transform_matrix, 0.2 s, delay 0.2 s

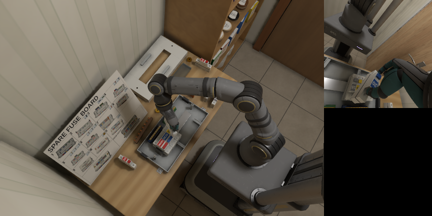R 410 144 176, 2 0 -100, -89 46 -1, 26, tips 13 12 105, 12 64 105, 5 38 52. Base. Camera 249 482 1290, 19 -31 -93, -81 -58 3
matrix: -0.460 -0.888 0.018 0.410 -0.888 0.460 0.004 0.144 -0.012 -0.014 -1.000 0.176; gripper: 0.026; thumb: 0.013 0.012 0.105; index: 0.012 0.064 0.105; middle: 0.005 0.038 0.052
base: 0.000 0.000 0.000

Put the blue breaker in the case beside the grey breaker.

matrix: -0.013 -1.000 0.006 0.402 -1.000 0.013 0.002 0.107 -0.002 -0.006 -1.000 0.129; gripper: 0.011; thumb: 0.013 0.029 0.102; index: 0.015 0.048 0.102; middle: 0.005 0.037 0.053
